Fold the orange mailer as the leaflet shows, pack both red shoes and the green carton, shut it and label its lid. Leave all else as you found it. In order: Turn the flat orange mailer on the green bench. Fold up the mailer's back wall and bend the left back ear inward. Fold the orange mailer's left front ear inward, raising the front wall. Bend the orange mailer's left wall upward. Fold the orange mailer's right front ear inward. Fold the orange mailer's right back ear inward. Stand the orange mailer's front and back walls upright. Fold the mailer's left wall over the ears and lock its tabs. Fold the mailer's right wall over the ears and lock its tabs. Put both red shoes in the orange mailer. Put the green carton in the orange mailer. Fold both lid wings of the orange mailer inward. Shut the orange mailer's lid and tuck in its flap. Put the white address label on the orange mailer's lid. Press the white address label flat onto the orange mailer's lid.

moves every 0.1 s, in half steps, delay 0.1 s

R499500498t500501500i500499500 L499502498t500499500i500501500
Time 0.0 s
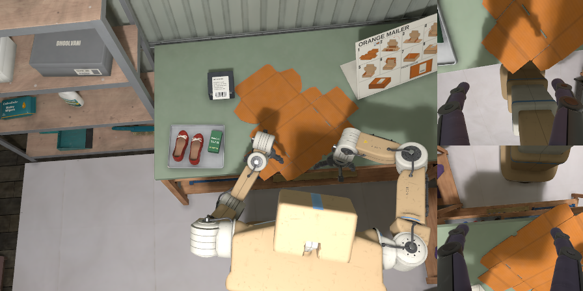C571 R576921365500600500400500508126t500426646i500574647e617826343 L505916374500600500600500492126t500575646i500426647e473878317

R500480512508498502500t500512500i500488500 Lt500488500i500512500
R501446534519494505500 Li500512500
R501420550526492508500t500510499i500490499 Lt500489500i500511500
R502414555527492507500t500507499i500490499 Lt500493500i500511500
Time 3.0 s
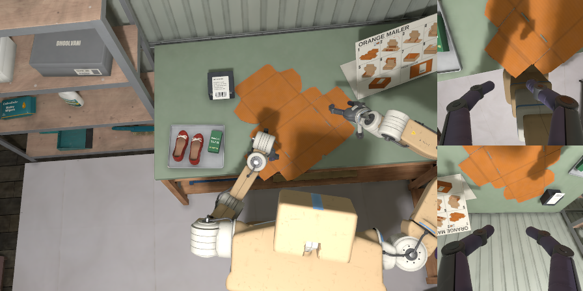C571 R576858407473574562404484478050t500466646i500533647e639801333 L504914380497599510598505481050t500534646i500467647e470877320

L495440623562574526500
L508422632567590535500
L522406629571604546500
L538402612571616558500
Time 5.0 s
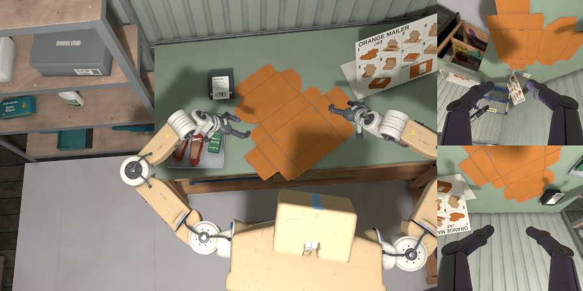C571 R576858407473574562404484478050t500466646i500533647e639800333 L484859388562576517452520586050t500534646i500467647e404807333

L488492479
L498498492
hold
hold
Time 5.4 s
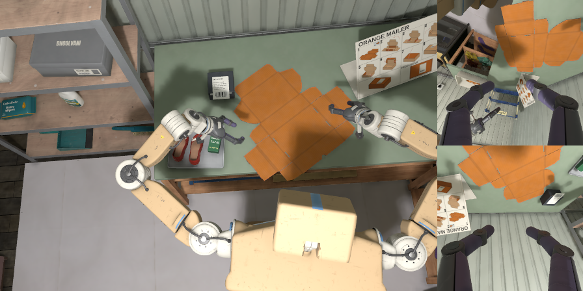C571 R575858407473574562404484478050t500466646i500533647e639800333 L481858384563577512458521588050t500534646i500467647e404806332

hold
hold
L502500496
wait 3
L501502497 B502497502
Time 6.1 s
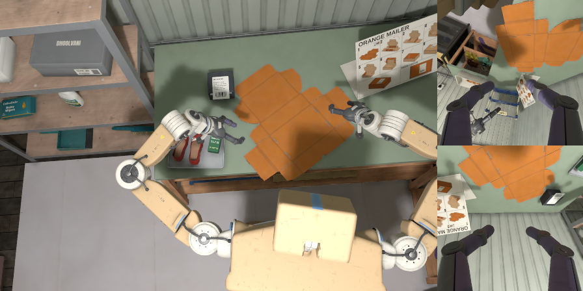C571 R576858407473574562404484478050t500466646i500533647e639800333 L481857384563577512458521588050t500534646i500467647e404806332

B508489507
B518477516
B527465523
B533458528
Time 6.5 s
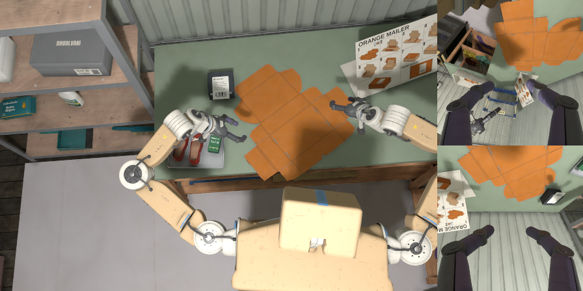C571 R578858412472574561404484475050t500466646i500533647e642800339 L484858387563577514455521587050t500534646i500467647e408806333

B535456529
B532460527
B525467522
B516478515
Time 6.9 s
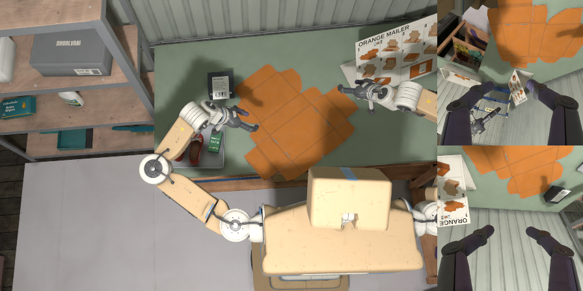C571 R585858428467574558407483468050t500466646i500533647e655800360 L494858396561577518448521583050t500534646i500467647e421806335

hold
hold
hold
hold
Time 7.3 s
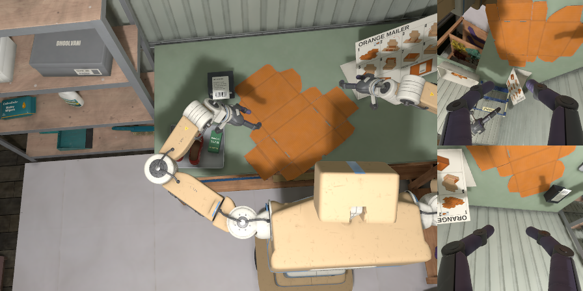C571 R586858431466574558407484466050t500466646i500533647e658800367 L495857397561577520447521582050t500534646i500467647e425806336

hold
hold
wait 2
R501504497 L501504497
R501512497e499522503 L501512497e502518503
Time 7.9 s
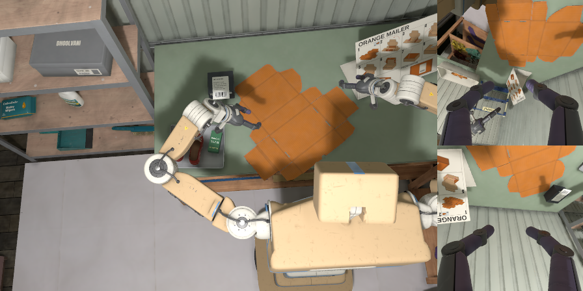C571 R586858431466574558407484466050t500466646i500533647e658800367 L496858397561577519447521582050t500534646i500467647e425806336

R501522497e500540504 L501522497e503534505
R502532499e500552504 L502530499e503544505
R502538499e499556503 L502538499e503548505
R502548496e499564503 L501548497e503556505
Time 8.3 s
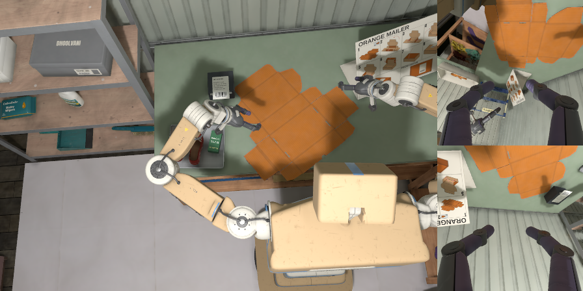C571 R586863431466574558407484466050t500466646i500533647e659810367 L496862397561577519447521582050t500534646i500467647e426815337

R501554497e499568503 L501556497e502562503
R501558497e499568503 L501558497e502562503
R502558499e499566503 L501556497e502560503
R502552499e499560503 L501550497e502556503
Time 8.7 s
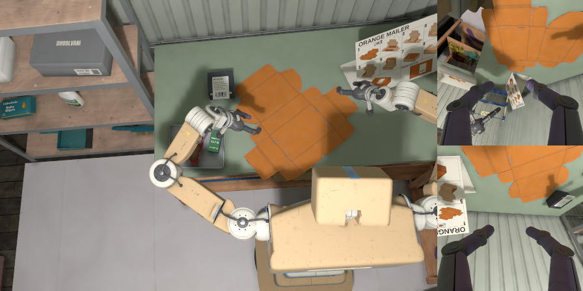C571 R586874431466574558407484466050t500466646i500533647e659824368 L496874397561577519447521582050t500534646i500467647e426827337

R501546497e499554503 L501546497e502552503
R501540497e499546503 L501540497e500544504
R501538497e499542503 L502538499e502540503
R501540497e498544504 L502540499e502542503
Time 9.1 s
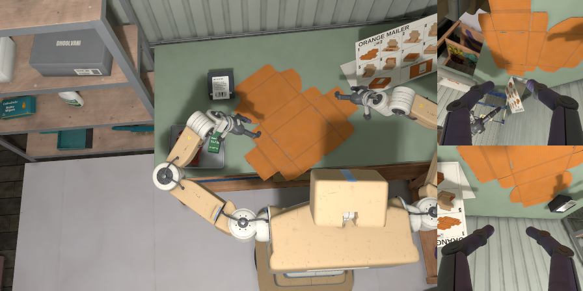C571 R586883431466574558407484466050t500466646i500533647e659834368 L496883397561577519447521582050t500534646i500467647e426837338

R501544497e498552504 L501544497e500548504
R501546497e498554504 L501546497e502550503
R501542497e498548504 L501542497e502546503
R501540497e498546504 L501540497e502544503
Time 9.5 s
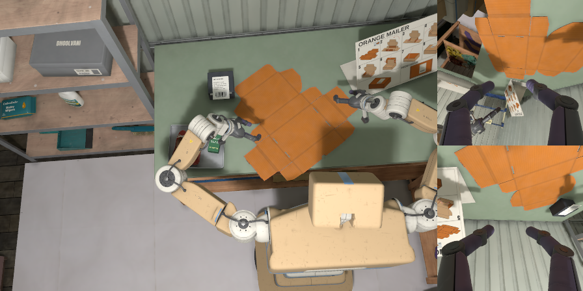C571 R586892431466574558407484466050t500466646i500533647e659845369 L496892397561577519447521582050t500534646i500467647e426847338

R500538500e498544504 L501540497e502544503
R500536500e498540504 L501536497e501540506
R501538497e498540504 L502536499e502540503
R501546497e499550503 L501544497e500546504
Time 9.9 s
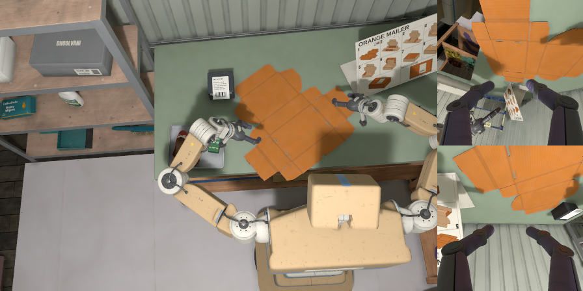C571 R586899431466574558407484466050t500466646i500533647e658854369 L496899397561577519447521582050t500534646i500467647e426856338

R501544497e498550504 L501544497e500546504
R501544497e498550504 L501544497e500548504
R501548497e498556504 L501550497e501554506
R501544497e498550504 L502544499e501550506
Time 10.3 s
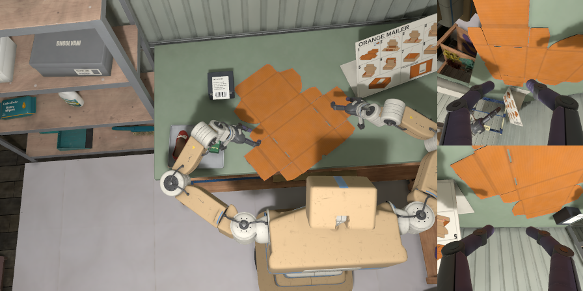C571 R586909431466574558407484466050t500466646i500533647e658865370 L496908397561577519447521582050t500534646i500467647e426866339

R502542499500500500500e498550504 L502542499e501548506
R501544497e498552504 L501544497e501550506
R501542497e496550505 L501542497e501548506
R499536498e496546505 L501536497e501544506
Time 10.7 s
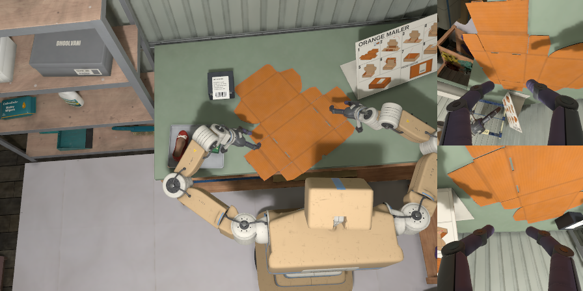C571 R586918431466574558407484466050t500466646i500533647e658875370 L496917397561577519447521582050t500534646i500467647e426876340

R501530497e496542505 L501530497e501540506
R502522499e496534505 L501522497e502534508
R502512499e498520504 L502512499e504520507
Re497508502 Le503508505
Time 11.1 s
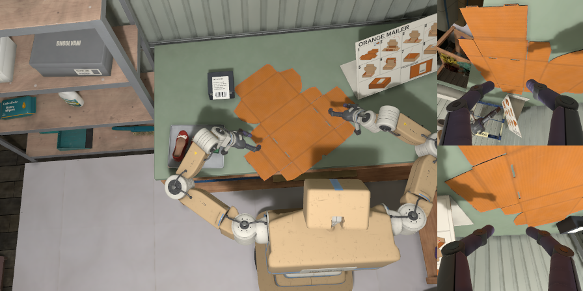C571 R586923431466574558407484466050t500466646i500533647e657882371 L496922397561577519447521582050t500534646i500467647e426883340

hold
hold
R487524529503504501500e482506508 L501544497e495508491
R473548560504510500500e461518516 L503586498e493522488
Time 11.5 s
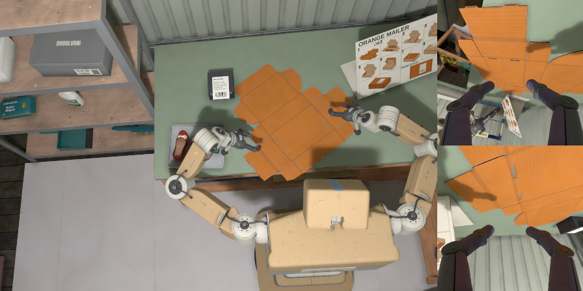C571 R585924433466574558407484467050t500466646i500533647e656883372 L496925397561577519447521582050t500534646i500467647e426884340

R465560578505512501500 L503606498e496540486
R465558578505512501500 L503602498e501546490
R466560577505512501500 L502588496e502540492
R466560577507512500500 L502574499501500502500e505532497
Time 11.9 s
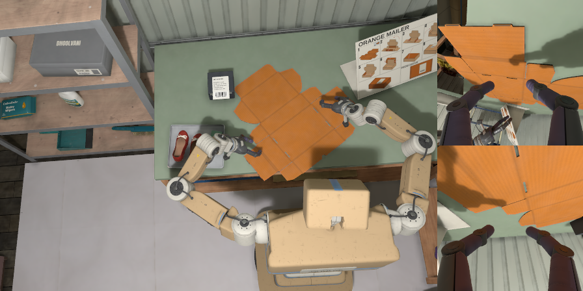C571 R579934448470573562405484473050t500466646i500533647e648887375 L497943397561577519447522582050t500534646i500467647e426890338

R467560575507512500500 L502558499e503520498
R468558572507510500500 L501546497e503516498
R474556555507508500500 L501528497
R484548532505506501500
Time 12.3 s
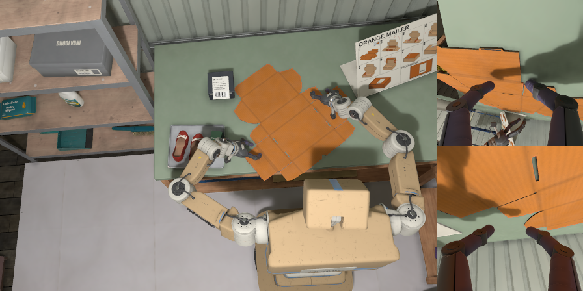C571 R572947464475570567403485480050t500466646i500533647e628892377 L497953398561577520447520583048t500531646i500467647e426895337

R495548515
R500544504 Lt500503501
R502528499
R501514497 Lt500504501
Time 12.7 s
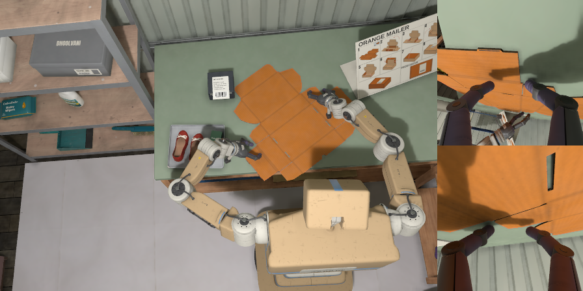C571 R571954467476569569403485481049t500467645i500533647e624896376 L497953398560577521447519583048t500532645i500467647e426895337

Lt500504501
hold
Rt500498501 Lt500505501 B499499500
B491496500
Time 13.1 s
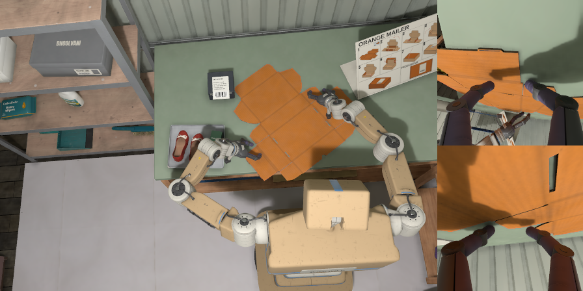C571 R571954467477569569403485482049t500468645i500533647e623896376 L497953398560577521447519583048t500532645i500467647e426895337

B478490500
Rt500497501 Lt500504502 B468486500
Rt500495502 B467485500
Lt500496501 B477490500
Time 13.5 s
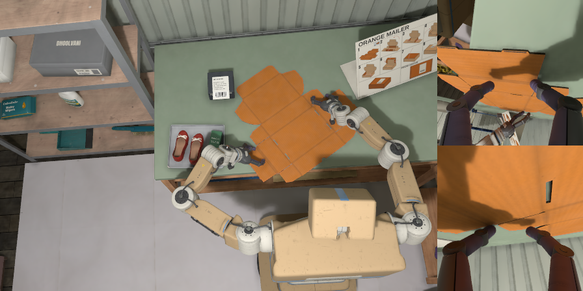C571 R576954456476568569403485481048t500469646i500533647e629896366 L502953387560577522447518583058t500541647i500467647e431895326

Rt500494501 Lt500493500
Lt500492500
Rt500494501 Lt500491500
Rt500494501 Lt500491500
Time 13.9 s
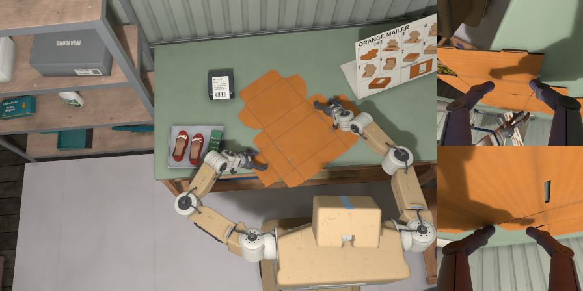C571 R577954454476568569403485481049t500468646i500533647e630896363 L503953385560577522447518583055t500538647i500467647e433895324

Lt500491499
Rt500493501 Lt500492499
Lt500493499
hold
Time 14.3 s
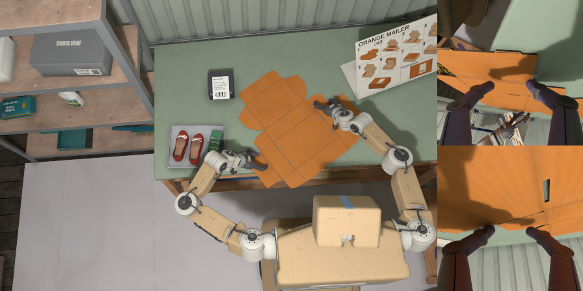C571 R577954454476569569403485481049t500468646i500533647e630896363 L503953385560577522447518583049t500533646i500467647e433895324

Rt500493502
Rt500492502 Lt500497500
R500502500500500500500 L500502500500500500500t500498500
R497504502 L499502505497500499500
R494508501498498504500t500493501 L496504509495500499500t500499500
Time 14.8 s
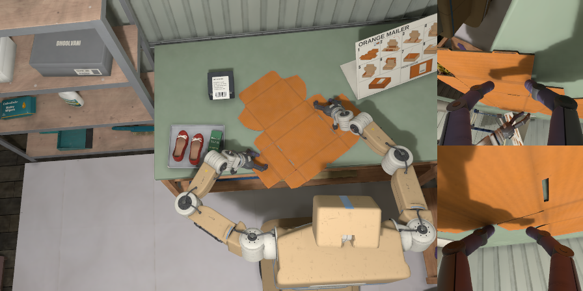C571 R577953454477569569403486481052t500465647i500533647e629896364 L503953386560577522447518583046t500530646i500467647e433895325

R508508479490494503500t500496500 Lt500502500
R528508453487490501500t500499500 L501504502t500504501
R544508437488484500500 L503504501498498501500t500506501
R547508433491476501500t500501500 L502504503t500507501
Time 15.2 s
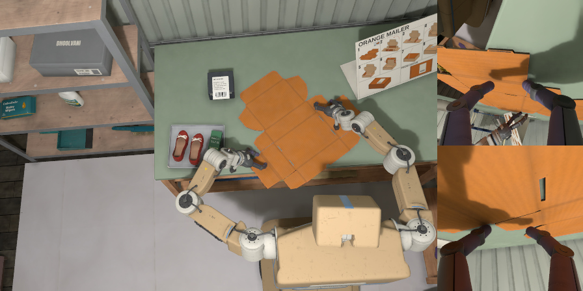C571 R579953449474572565404485477054t500463647i500533647e639896363 L502954387561577520447520582044t500527645i500467647e434895326

R545508434492470502500 L501504506t500508501
R542508434494468501500 L501504509t500509501
R541506432494468501500t500499500 L502504508t500509502
R540506430494466501500t500499500 L502504508t500509502
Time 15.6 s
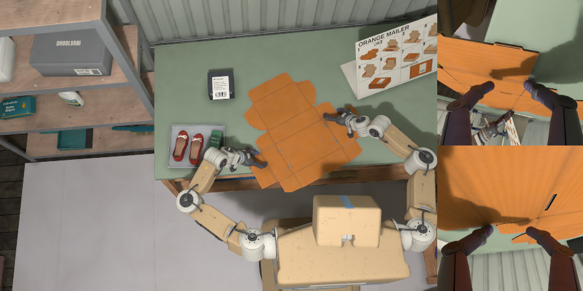C571 R587953436462574556410484459052t500465646i500533647e657896359 L503953388560577520447520582047t500531645i500467647e435895327

R540506433494466501500t500500499 L505506509
R540506433494468501500 L505506509t500508501
R539506431494468501500 L507506508
R538504429493466500500t500499501 L510506508t500508501
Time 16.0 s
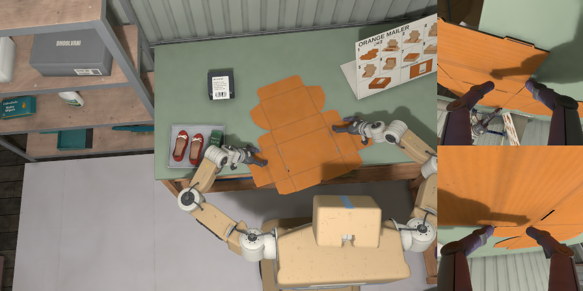C571 R595953422450575544422482440051t500466645i500533647e670896353 L503953390560577520447520582049t500533646i500467647e436895329

R536504430495466499500 L511506507
R534504431496468500500 L513508506
R533506430496468500500t500500501e539484472 L515508505t500505501
R531506431495468499500 L515508505
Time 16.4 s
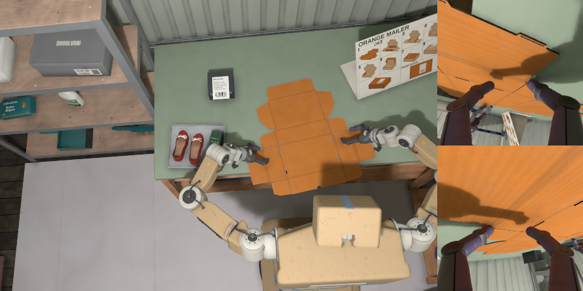C571 R601953411443576532435482426051t500466646i500533647e677894348 L505953392560577521446520582052t500535646i500467647e437895330

R521506453495478499500 L511508503t500504501
R510506478496490500500 Lt500503501
hold
Rt500500499 Lt500502501
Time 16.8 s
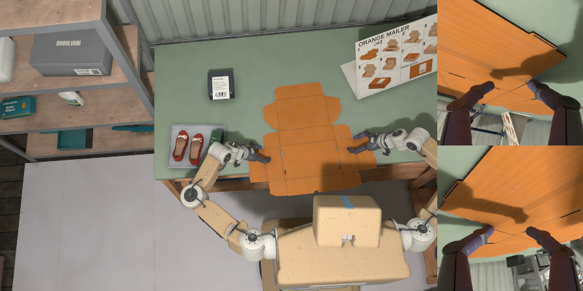C571 R605953401439576522447481418051t500466647i500533647e682892345 L507953393560577521446520582052t500536646i500467647e438896332

R501504495 L502506496
R501490495 L502494496t500501501
R498472492t500495500i500505500 L503482498496500498500t500505501i500496500
R471472482504498500500t500483500i500517500 L500480512495490491500t500503500
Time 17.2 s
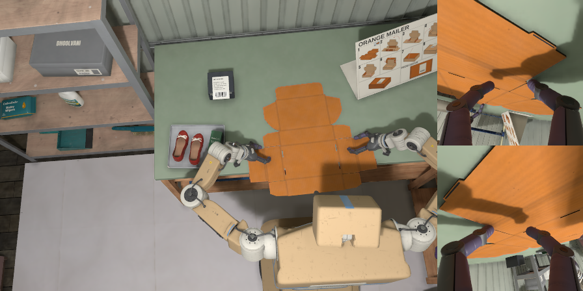C571 R605952401439576521447480418051t500466646i500533647e682891345 L507952393560577520446520582053t500537647i500467647e438895332

R440488468510496501500t500476500i500524500 L497486527493478483500t500500499i500497500
R419500460513496502500 L494494538491474480500t500498499
R417504458514496504500 L497496543487476478500
R417504458515496503500 L499498549485478474500
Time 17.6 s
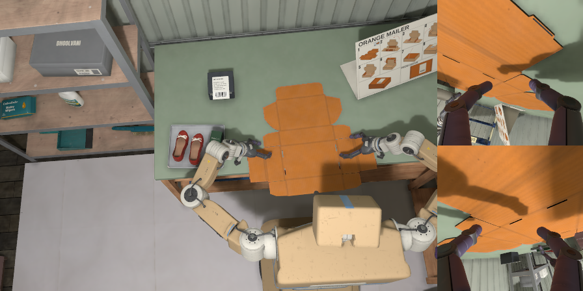C571 R592949395438575524449485415096t500443646i500556647e680894346 L506949399565572525438531572057t500538646i500464647e440896333

R417504458515496503500 L498498552487480473500
R417504458515496503500 L503498554487484473500
R416504456514494504500 L514498552488492475500
R423506459514496504500e454520524 L532500544490506478500
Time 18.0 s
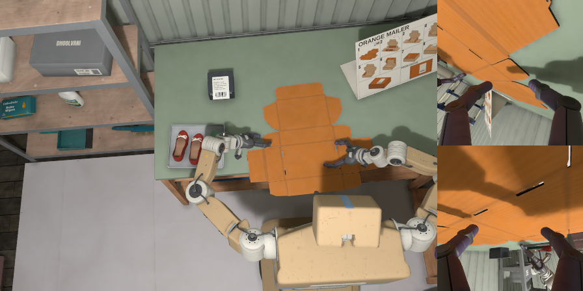C571 R576949387436571530452494413100t500441646i500557647e672899350 L507948410575561526438550560057t500537646i500464647e447898340

R427510462514496504500e450522522 L544502537493516483500
R450526474510498501500e466532509 L532500523498514492500
R474542483 L512496512
R492534493
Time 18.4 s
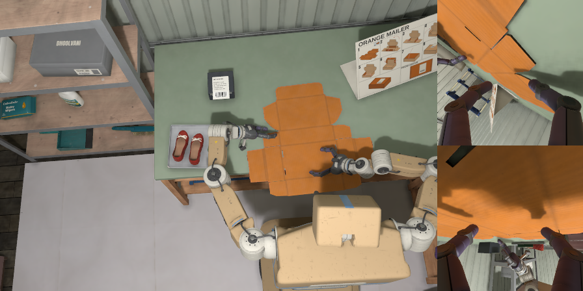C571 R563952381434567534454499411100t500441646i500558647e665903353 L514948417583554517449559563057t500537646i500464647e461893350

R498516497
hold
hold
R500510496516498500500i500501500 L503504498
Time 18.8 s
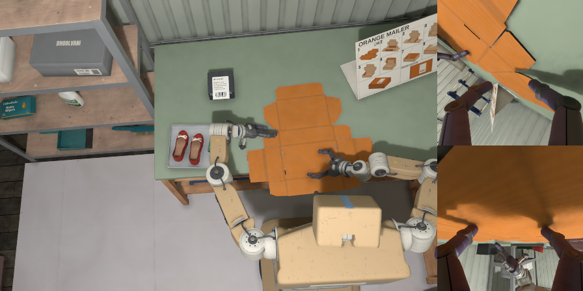C571 R562955380434567534453499412100t500441646i500557646e665906352 L514948417582554517449559563057t500537646i500464647e462893351

R500508493531498501500t500501500 L506508499
R501508490537500499500 L508510498
R502508492536500498500t500502501 L510510497500502500500
R502508496524500498500 L530508492500512500500
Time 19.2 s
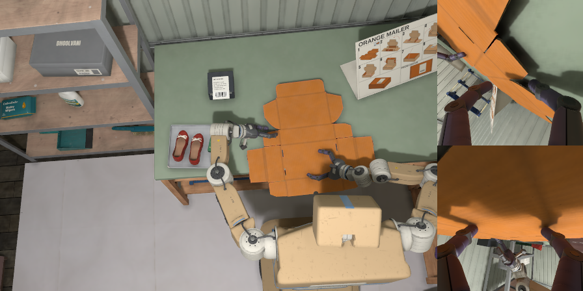C571 R562954379432559544454513412101t500440646i500557646e667911348 L515949417582554517449558563057t500537646i500464647e463893351

Rt500502501i500502501 L552504486501522502500
R503510501 L567500484501530502500
R503512501501500497500t500502500 L563500482503528501500
R501516502486500496500 L542498485504518500500
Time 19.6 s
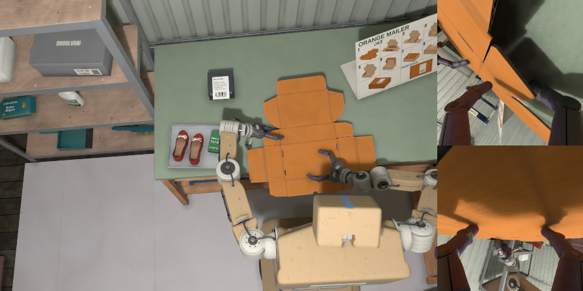C571 R562954379432554549454521414100t500441646i500557647e669915344 L526950414584555503459558571057t500537646i500464647e476891356

R500520504472500496500 L515498489505506497500
R500524507464500493500 L502496492504502495500
R501528506464500493500i500503500 L501492490507502496500
R502526503475502494500 L501478481516508495500t500498500
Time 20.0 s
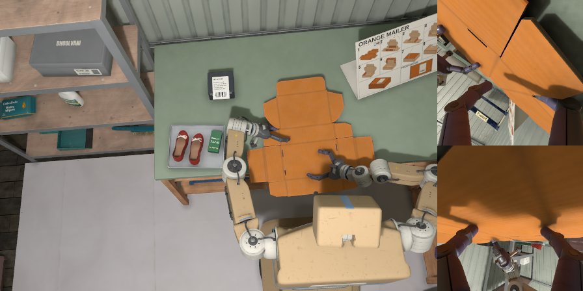C571 R562954380433563538454505411100t500441646i500557647e666908351 L529949412585553500464556574059t500540646i500464647e474891356

L498462469525514495500
L496460461529520495500t500495500
Rt500501501 L494468457532524495500t500494499
L494482455532526495500t500493499
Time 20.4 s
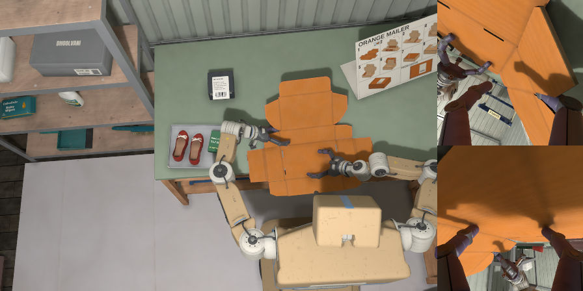C571 R562955380434566535454500411100t500442646i500559647e665907352 L529943407586550501472546584060t500541646i500464647e463892352

L497490451532524495500
Rt500500501 L498498445532520500500t500492499
L500506440531516505500t500491499
L504512435526510508500
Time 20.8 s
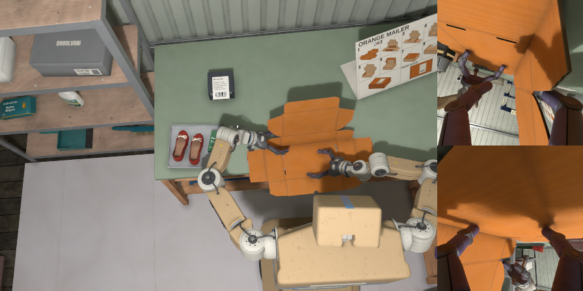C571 R562955380434566535454500411100t500442646i500559647e665907352 L528940397587549499489522597060t500540646i500464647e450895343

Ri500501500 L505518437522504510500t500491499
Rt500499500 L503518450
L502514471505500504500t500496500i500501500
R502526496495498499500 L498506513500502507500t500495499i500508499
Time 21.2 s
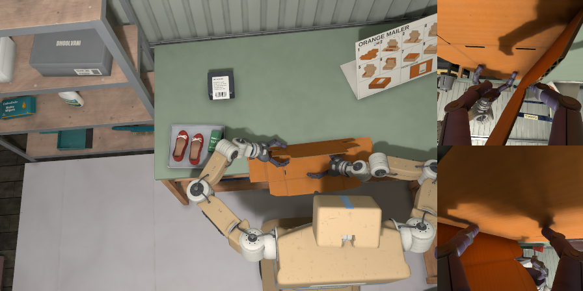C571 R562955380434566535453500411100t500442646i500558646e665907352 L529943386584554503491508599056t500537646i500464647e442898336

L492498546497502511500t500490498i500517497
Ri500501500 L481502562496500516500t500486497i500523494
Ri500501501 L467510559497500518500t500501501i500496501
L453520542498500517500
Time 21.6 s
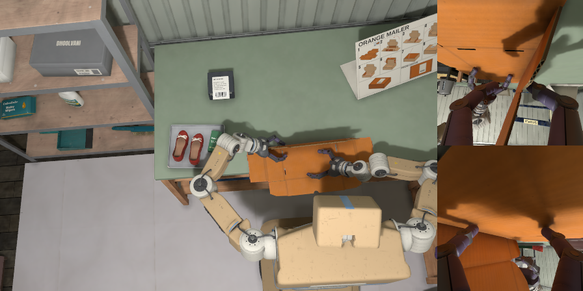C571 R562955380433566535454500411100t500442646i500558646e665907351 L526943395579561502491509599029t500527644i500482643e450891344

L445526530502500515500t500508502
L447536517509500516500
L458540511515500514500
L474530503513500511500
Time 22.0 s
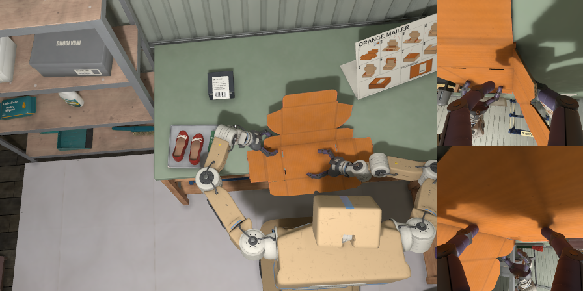C571 R562955380433566534454500411100t500441646i500558647e665907351 L516949401573568503491504600051t500535647i500468647e451889345

Lt500499500
L499504498501500502500
Ri500502500
L502500499
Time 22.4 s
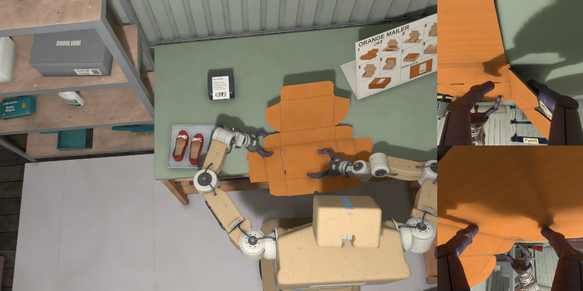C571 R562955380433566534454500411100t500441646i500558647e665907351 L513952401570571506491500600051t500534647i500467647e450890345

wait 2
L500502500
hold
L500500500
hold
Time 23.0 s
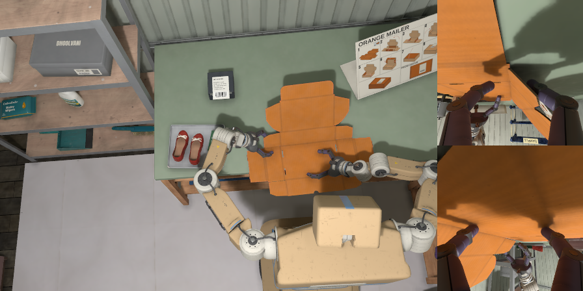C571 R562955380433566535454500411100t500442646i500558647e665907351 L513951402570571506491500600051t500534647i500467647e451889345

hold
hold
L504482475
L508464451
